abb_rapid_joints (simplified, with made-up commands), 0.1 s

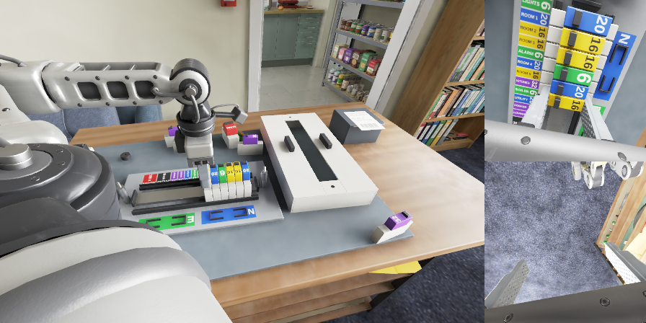R joints 10 121 17 112 -51 101 -153, 297 -359 300, 0 0 -100, 0 100 0, 110. L joints 78 102 -79 133 -89 88 -1, 265 383 78, 0 0 -100, -53 -85 -1, 42. Torso joints 379. Base. Head 49 40. Camera 94 62 412, 51 58 -64, 75 -66 0
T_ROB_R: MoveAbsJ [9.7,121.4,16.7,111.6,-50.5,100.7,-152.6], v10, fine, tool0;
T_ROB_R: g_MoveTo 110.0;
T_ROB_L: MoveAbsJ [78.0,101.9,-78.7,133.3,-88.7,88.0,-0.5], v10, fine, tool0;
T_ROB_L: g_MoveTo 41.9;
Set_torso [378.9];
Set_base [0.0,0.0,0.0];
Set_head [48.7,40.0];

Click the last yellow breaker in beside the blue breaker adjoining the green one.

T_ROB_R: MoveAbsJ [8.5,122.4,17.5,111.1,-50.0,100.4,-152.6], v50, fine, tool0;
T_ROB_L: MoveAbsJ [74.5,101.6,-79.8,132.7,-91.2,84.2,-0.7], v150, fine, tool0;
T_ROB_L: g_MoveTo 28.9;
Set_torso [377.1];
Set_base [0.2,0.0,0.0];
Set_head [48.6,40.0];
